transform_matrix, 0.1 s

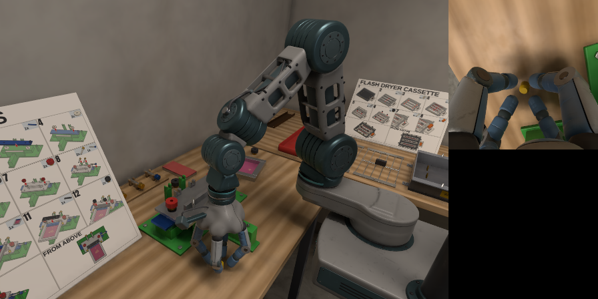R 341 282 30, -9 8 -99, 42 -90 -11, 30, tips 0 -24 157, 25 0 157, 0 25 157, -24 0 157. Base. Camera 78 683 551, 50 -75 -44, -82 -57 5
matrix: 0.902 0.423 -0.086 0.341 0.430 -0.899 0.080 0.282 -0.043 -0.109 -0.993 0.030; gripper: 0.030; thumb: 0.000 -0.024 0.157; index: 0.025 0.000 0.157; middle: 0.000 0.025 0.157; ring: -0.024 0.000 0.157
base: 0.000 0.000 0.000

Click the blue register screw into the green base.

matrix: 0.898 0.431 -0.087 0.344 0.438 -0.896 0.079 0.280 -0.044 -0.109 -0.993 0.067
